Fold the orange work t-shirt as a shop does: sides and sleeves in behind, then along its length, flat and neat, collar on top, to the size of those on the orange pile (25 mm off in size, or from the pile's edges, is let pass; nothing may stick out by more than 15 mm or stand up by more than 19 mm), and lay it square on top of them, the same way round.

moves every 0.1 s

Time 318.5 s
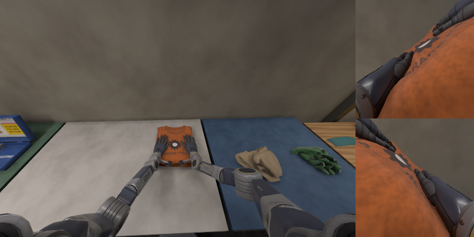C542 R517699382491587548485451586030t556604575i527644597m505654602r482645597l460623585e564616292 L472699381509587548486549414029t552395574i527357597m504346602r482355597l460377585e442631270 E500542

Rt500499500
R500504499t500500501 L500506498
R499501498 L500503498
R499498498m499500500 L501500497m500501500
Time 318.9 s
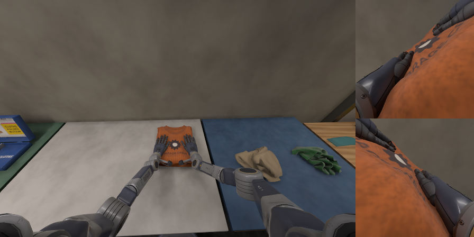C542 R517699382491587548485451586030t555604575i527644597m505654602r482645597l460623585e565616291 L472699381509587548486549414029t552395574i527356596m504346602r482355597l460377585e442631269 E500542

R500495499 L501497497
R500492499 L501494498m501502500
R500489498 L501491498m501501500
R500487498t500500499 L501488497500501500500m501500500
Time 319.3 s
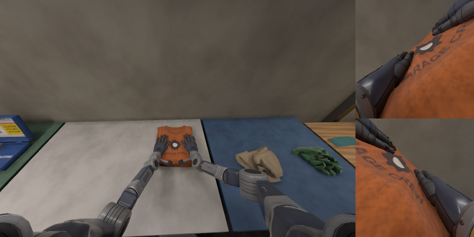C542 R517696381491588547484452586030t556603575i527644597m504654602r482643599l460623585e568616289 L472696379508588547486548413028t552395575i527356596m504348602r482356598l460377585e444632264 E500542

R500486498500500499500t500501499r500501499 L501486497t502500500m500499500r500499500
R500485498r500502498 L500485497500500501500t503500500
R501484498 L500484498t503500499
R501484498 L501483497
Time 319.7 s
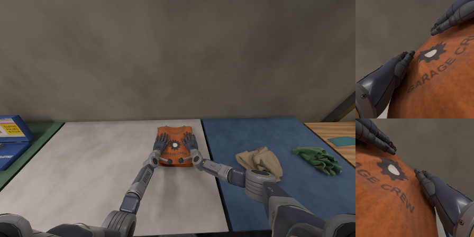C542 R517691381492588547484452586030t556604574i527644597m504654602r482644598l460623585e574615288 L472691379508588547485548413029t555396575i527356596m505347602r482355597l460377585e451634259 E500542

R500483497 L500482497t498499500
R501481497498501500500 L499481497499499500500t499500500
R502480497496502499500e512488506 L497481496496498500500
R502480496495502499500e513485509 L496481494495498500500t502501500
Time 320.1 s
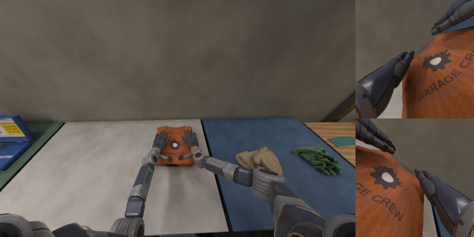C542 R518683380492589546485454587029t556604574i527644597m504654602r482645597l460623585e579612288 L472683378507589546485547413029t554395574i527356596m505347602r482355598l460377585e459633256 E500542

R504479494495502499500e514484508 L495480492494497501500
R505479491495502499500e516483506 L493479490494497501500t501500500
R506478489495502500500 L492478489495497500500e509498495
R508479488494502500500 L490479487495497500500
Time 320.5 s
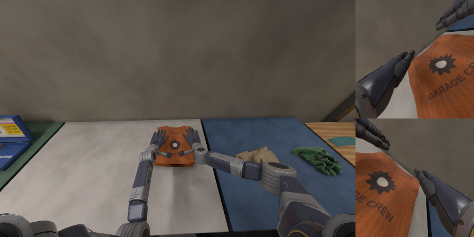C542 R520673376495592538488461591029t556604574i527643597m504654602r482645597l460623585e586605290 L469674373505593538489538408029t556396574i527356596m505347602r482355598l460377585e463633253 E500542

R509478487494501499500 L490478486495498501500t501500500
R510479485495501499500 L488479484494498501500
R511479483495502499500 L487479483494497500500t499500500
R512479483494502499500e517480500 L487479482495497500500t497499500
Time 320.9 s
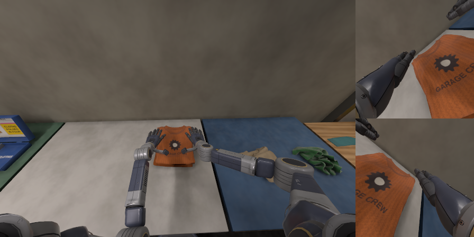C542 R524665371496595532489468594029t556604574i527643597m504654602r482645597l460623585e594598290 L465666368503595531492531405030t557397574i527356596m505347602r482355598l460377585e463634250 E500542

R512479483495502499500e516479500 L487479482495498501500
R512480482495502499500e516481498 L486480481495498501500t499500500
R512480482495502500500e515482496 L486481481495498500500
R512481482495502500500 L487482481496498500500
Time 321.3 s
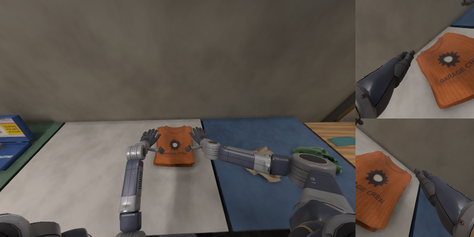C542 R530655362498597523492476597029t556604574i527643597m504654602r482645597l460623585e601590289 L458656359501597523496523403029t555396574i527356596m505347602r482355598l460377585e461634247 E500542

R512482483496501499500 L487482482496498500500
R511484483496501499500 L487484483496499500500
R511485484496501499500 L487485484496499501500
R510485486497501500500 L488486484496499501500
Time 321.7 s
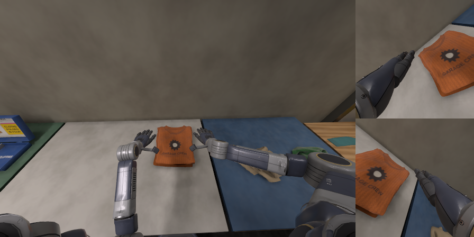C542 R536648355499598518494482598029t556604574i527643597m504654602r482645597l460623585e607584286 L453649351500598518498518402029t555396574i527356596m505347602r482355598l460377585e459635247 E500542

R509486487497501500500e509486495 L489487485497499500500
R508488488497501500500e508486496 L490488487498499500500
R507490489498501499500e507489496 L492490489498499500500
R505493492e504493497 L494493492498499500500
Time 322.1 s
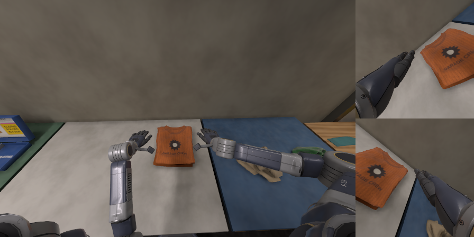C542 R540643350500599514495486599029t556604574i527643597m504654602r482645597l460623585e611578283 L449644346500599514500514401029t555396574i527356596m505347602r482355598l460377585e459635247 E500542

hold
hold
hold
hold
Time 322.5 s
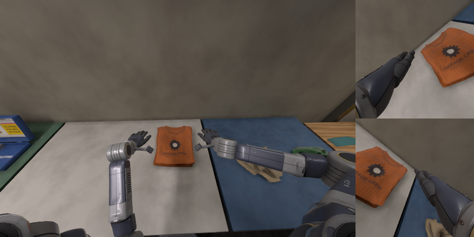C542 R540643349500599514495486599029t556604574i527643597m504654602r482645597l460623585e611577283 L448643345499599513500513401029t555396574i527356596m505347602r482355598l460377585e460635247 E500542

hold
hold
hold
hold
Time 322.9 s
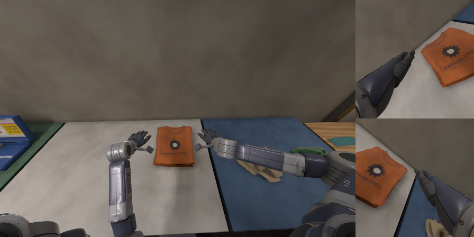C542 R540643349500599514495486599029t556604574i527643597m504654602r482645597l460623585e611577283 L448643345499599513500513401029t555396574i527356596m505347602r482355598l460377585e460635247 E500542

hold
hold
hold
hold
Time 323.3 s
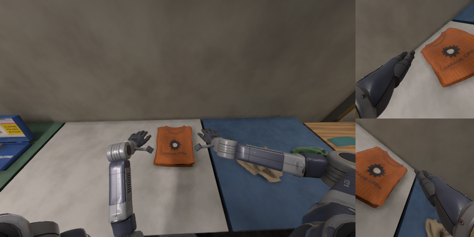C542 R540643349500599514495486599029t556604574i527643597m504654602r482645597l460623585e611577283 L448643345499599513500513401029t555396574i527356596m505347602r482355598l460377585e460635247 E500542

done
